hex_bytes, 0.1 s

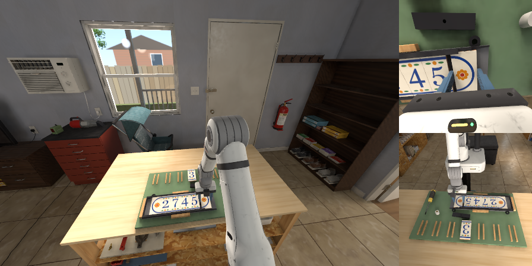R 34 717 501, 1 100 -1, 99 -1 13, 54. Camera 749, 0 48 88, 100 0 0

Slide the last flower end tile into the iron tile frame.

8007C18008087FE7FB5F1
